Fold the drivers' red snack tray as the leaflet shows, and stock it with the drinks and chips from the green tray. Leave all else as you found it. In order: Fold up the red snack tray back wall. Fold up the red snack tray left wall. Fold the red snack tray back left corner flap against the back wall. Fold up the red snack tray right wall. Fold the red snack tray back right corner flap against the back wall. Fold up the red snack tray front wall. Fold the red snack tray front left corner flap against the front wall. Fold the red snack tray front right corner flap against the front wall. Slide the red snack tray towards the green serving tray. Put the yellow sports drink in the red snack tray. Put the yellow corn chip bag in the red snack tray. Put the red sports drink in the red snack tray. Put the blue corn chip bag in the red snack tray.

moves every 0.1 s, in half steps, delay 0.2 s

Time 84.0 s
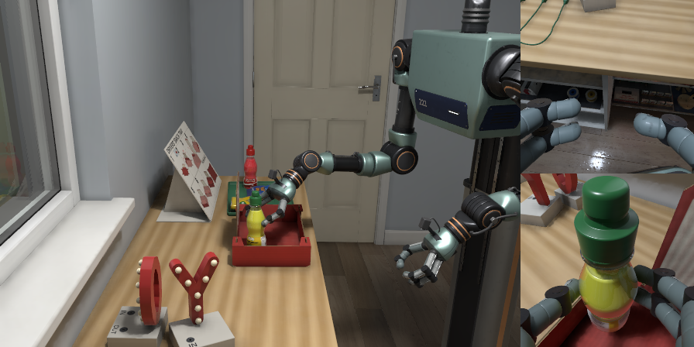C519 R499650589437556446435500576046t500468645i512532647m488531647e612616643 L584649514425565491491504600044t500531629i512470630m488470631e703593536

R502516501
R502510501t500521494i500481495m500482495
Rt500507499i500494499m500494499
Rt500499500i500501500m500501500
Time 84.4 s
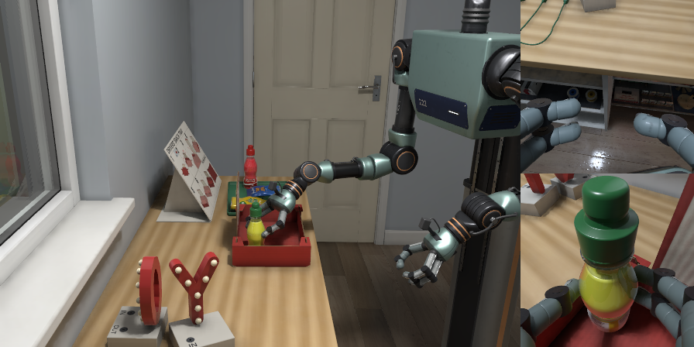C519 R499657589437555446435500576047t500468645i512532647m488531647e612616643 L584649514425565491491504600044t500531629i512470630m488470631e703593536

Rt500498500i500502500m500502500
Rt500498500i500503500m500503500
Rt500497500i500504500m500504500
R502500501t500491500i500509500m500509500
Rt500491500i500507500
